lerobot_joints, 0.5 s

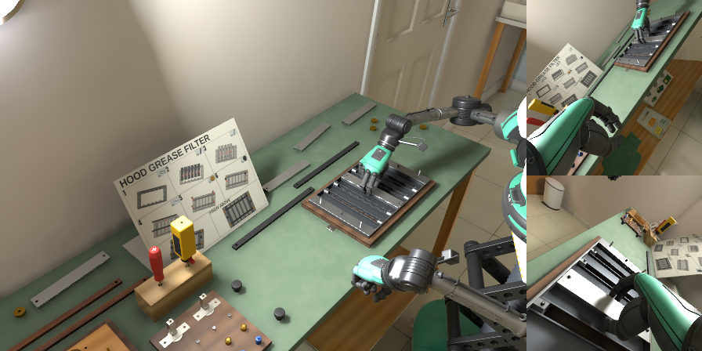R joints 69 57 -59 114 83 -60 -12, 497 -116 33, 4 3 -100, 48 88 5, 35, tips 15 23 124, 24 73 125, 6 73 125, -10 43 56, -22 42 51. L joints 88 88 -62 97 116 -77 -42, 471 405 155, 0 0 -100, -63 78 0, 8, tips 15 -35 124, 24 -58 125, 6 -59 125, -10 -40 66, -22 -39 59. Torso joints 194. Base. Camera 553 1086 991, 20 -76 -62, -97 -26 1
{"right_j1.pos": 69.0, "right_j2.pos": 57.5, "right_j3.pos": -59.1, "right_j4.pos": 113.7, "right_j5.pos": 82.9, "right_j6.pos": -60.2, "right_j7.pos": -12.5, "right_grip.pos": 36, "right_thumb_x.pos": 14.7, "right_thumb_y.pos": 22.7, "right_thumb_z.pos": 123.7, "right_index_x.pos": 23.5, "right_index_y.pos": 72.7, "right_index_z.pos": 125.3, "right_middle_x.pos": 6.2, "right_middle_y.pos": 72.7, "right_middle_z.pos": 125.4, "right_ring_x.pos": -9.8, "right_ring_y.pos": 43.0, "right_ring_z.pos": 56.0, "right_little_x.pos": -22.0, "right_little_y.pos": 42.3, "right_little_z.pos": 50.9, "left_j1.pos": 88.1, "left_j2.pos": 88.5, "left_j3.pos": -61.9, "left_j4.pos": 97.0, "left_j5.pos": 115.9, "left_j6.pos": -77.4, "left_j7.pos": -41.8, "left_grip.pos": 9, "left_thumb_x.pos": 15.0, "left_thumb_y.pos": -35.0, "left_thumb_z.pos": 124.3, "left_index_x.pos": 23.7, "left_index_y.pos": -58.0, "left_index_z.pos": 125.5, "left_middle_x.pos": 6.1, "left_middle_y.pos": -58.7, "left_middle_z.pos": 125.5, "left_ring_x.pos": -10.0, "left_ring_y.pos": -40.0, "left_ring_z.pos": 65.9, "left_little_x.pos": -21.6, "left_little_y.pos": -38.7, "left_little_z.pos": 59.3, "t1.pos": 193.7, "forward.pos": 0.0, "left.pos": 0.0, "turn_left.pos": 0.0}

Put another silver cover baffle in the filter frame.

{"right_j1.pos": 71.8, "right_j2.pos": 62.0, "right_j3.pos": -55.0, "right_j4.pos": 114.8, "right_j5.pos": 86.0, "right_j6.pos": -64.0, "right_j7.pos": -8.6, "right_grip.pos": 40, "right_thumb_x.pos": 14.7, "right_thumb_y.pos": 21.0, "right_thumb_z.pos": 123.9, "right_index_x.pos": 23.6, "right_index_y.pos": 73.7, "right_index_z.pos": 125.3, "right_middle_x.pos": 6.2, "right_middle_y.pos": 74.7, "right_middle_z.pos": 125.5, "right_ring_x.pos": -9.8, "right_ring_y.pos": 40.5, "right_ring_z.pos": 59.5, "right_little_x.pos": -21.0, "right_little_y.pos": 39.8, "right_little_z.pos": 53.9, "left_j1.pos": 88.1, "left_j2.pos": 88.5, "left_j3.pos": -61.9, "left_j4.pos": 97.1, "left_j5.pos": 115.8, "left_j6.pos": -77.4, "left_j7.pos": -41.8, "left_grip.pos": 9, "left_thumb_x.pos": 14.9, "left_thumb_y.pos": -34.5, "left_thumb_z.pos": 124.3, "left_index_x.pos": 24.2, "left_index_y.pos": -58.2, "left_index_z.pos": 125.6, "left_middle_x.pos": 6.1, "left_middle_y.pos": -58.7, "left_middle_z.pos": 125.5, "left_ring_x.pos": -10.1, "left_ring_y.pos": -40.0, "left_ring_z.pos": 65.8, "left_little_x.pos": -21.3, "left_little_y.pos": -38.6, "left_little_z.pos": 59.3, "t1.pos": 193.7, "forward.pos": 0.0, "left.pos": 0.0, "turn_left.pos": 0.0}
